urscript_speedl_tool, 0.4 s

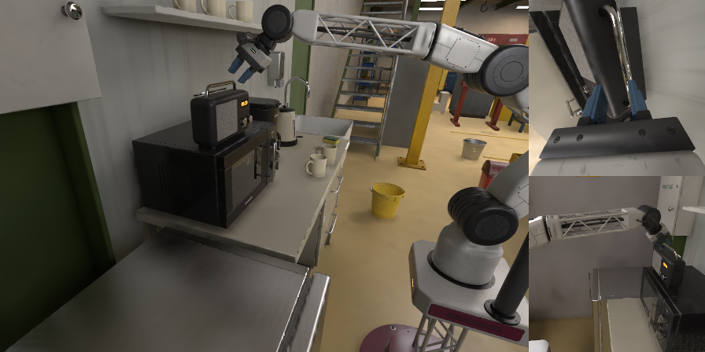R -82 82 959, -65 76 5, -70 -63 35, 35. Camera 575, 1 41 91, 100 -2 0

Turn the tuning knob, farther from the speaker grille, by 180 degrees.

speedl(in_tool([-0.074, -0.094, -0.028, -0.85, 0.00, -0.05]), a=5)
rq_move(161)
